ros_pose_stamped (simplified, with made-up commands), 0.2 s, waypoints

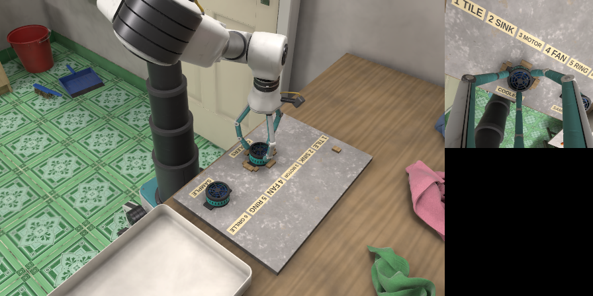R 343 57 54, 0 0 -100, 7 -100 0, 57, tips 0 -32 199, 32 18 199, -30 18 199. Base. Camera 853 -524 782, -55 48 -69, 66 75 -1
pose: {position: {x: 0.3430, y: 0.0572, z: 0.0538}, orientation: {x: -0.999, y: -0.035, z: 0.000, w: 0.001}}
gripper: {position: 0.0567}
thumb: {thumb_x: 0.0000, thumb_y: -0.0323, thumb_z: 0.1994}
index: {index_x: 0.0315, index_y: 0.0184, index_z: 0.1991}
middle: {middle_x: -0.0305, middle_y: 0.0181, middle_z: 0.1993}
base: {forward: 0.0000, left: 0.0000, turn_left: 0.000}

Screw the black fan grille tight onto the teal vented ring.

pose: {position: {x: 0.3427, y: 0.0569, z: 0.0517}, orientation: {x: -0.999, y: -0.035, z: 0.001, w: 0.001}}
gripper: {position: 0.0421}
thumb: {thumb_x: 0.0000, thumb_y: -0.0290, thumb_z: 0.1989}
index: {index_x: 0.0267, index_y: 0.0164, index_z: 0.1988}
middle: {middle_x: -0.0261, middle_y: 0.0155, middle_z: 0.1985}
